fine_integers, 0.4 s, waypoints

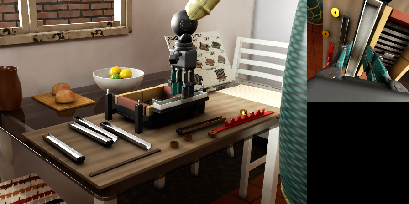R 665 -264 163, 0 -1 -100, 99 -12 0, 40. Base. Camera -75 756 515, 62 -73 -30, -76 -65 2
66482,-26405,16266,23452,20787,-120,3974,0,0,0

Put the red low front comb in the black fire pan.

58100,-37365,16550,23802,20374,-9,3973,2,3,1
